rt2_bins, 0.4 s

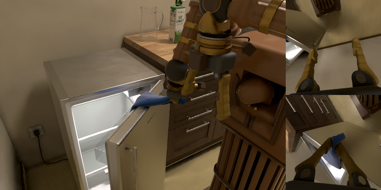R 278 -227 898, -38 -41 -83, 71 45 -54, 4. L 424 44 1083, 0 0 -100, 0 100 0, 100. Camera 744 334 1343, -42 -75 -51, -87 49 0

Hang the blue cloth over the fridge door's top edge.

0 135 118 64 119 114 133 255 128 128 128 128 128 128 0
